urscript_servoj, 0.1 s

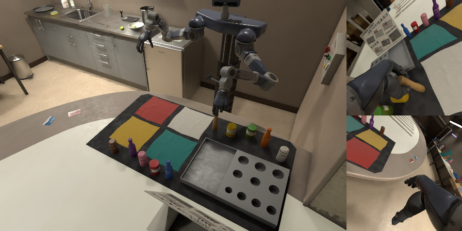R joints 82 77 -44 102 77 -100 8, 419 -421 259, 0 0 -100, 100 0 0, 96, tips 15 -12 123, 21 106 124, 4 106 125, -13 107 122, -28 104 102. L joints 59 73 -68 94 47 -86 44, 559 344 144, 0 0 -100, -94 -34 0, 16, tips 15 -28 124, 24 -59 126, 6 -59 125, -10 -40 59, -21 -40 54. Torso joints 660. Base. Camera 1396 844 989, -52 -53 -67, -69 72 -4
servoj([1.4253, 1.3468, -0.7685, 1.7794, 1.3363, -1.7528, 0.1462]) # right
rq_move(0) # right
set_thumb([0.015, -0.012, 0.123]) # right
set_index([0.021, 0.106, 0.124]) # right
set_middle([0.004, 0.106, 0.125]) # right
set_ring([-0.013, 0.107, 0.122]) # right
set_little([-0.028, 0.104, 0.102]) # right
servoj([1.0376, 1.2769, -1.1867, 1.6381, 0.8135, -1.4931, 0.7600]) # left
rq_move(212) # left
set_thumb([0.015, -0.028, 0.124]) # left
set_index([0.024, -0.059, 0.126]) # left
set_middle([0.006, -0.059, 0.125]) # left
set_ring([-0.010, -0.040, 0.059]) # left
set_little([-0.021, -0.040, 0.054]) # left
set_torso([0.660])
set_base([0.000, 0.000, 0.0000])

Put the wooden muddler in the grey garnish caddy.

servoj([1.0313, 1.2923, -1.1713, 1.6370, 0.8263, -1.5103, 0.7586]) # left
rq_move(251) # left
set_thumb([0.017, -0.043, 0.121]) # left
set_index([0.022, -0.048, 0.122]) # left
set_middle([0.006, -0.053, 0.122]) # left
set_ring([-0.010, -0.041, 0.058]) # left
set_little([-0.021, -0.041, 0.052]) # left
